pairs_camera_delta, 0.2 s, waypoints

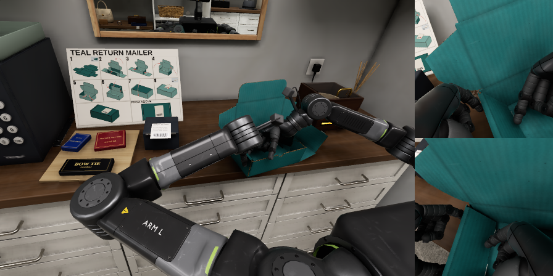R 165 50 684, -52 82 -23, -47 -5 88, 61, tips 15 -7 125, 15 95 126, 7 44 75, -10 41 66, -22 39 59. L 96 47 684, 23 65 73, 37 63 -68, 51, tips 15 -2 124, 15 -91 125, 6 -43 74, -10 -40 66, -21 -39 59. Base. Camera 485, 6 -81 -58

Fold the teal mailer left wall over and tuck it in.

R: position x=-13 y=+6 z=-2 rotation rx=-1.9 ry=+1.1 rz=+0.9 grip=+1 thumb thumb_x=+0 thumb_y=+0 thumb_z=+0 index index_x=+0 index_y=+1 index_z=+0 middle middle_x=+0 middle_y=+0 middle_z=+0 ring ring_x=+0 ring_y=+0 ring_z=+0 little little_x=+0 little_y=+0 little_z=+0 | L: position x=+1 y=+0 z=+1 rotation rx=+0.0 ry=+0.1 rz=+0.0 grip=+1 thumb thumb_x=+0 thumb_y=+0 thumb_z=+0 index index_x=+0 index_y=-1 index_z=+0 middle middle_x=-1 middle_y=+0 middle_z=+1 ring ring_x=+0 ring_y=+0 ring_z=+0 little little_x=+0 little_y=+0 little_z=+0 | base forward=+0 left=+0 turn_left=+0.0
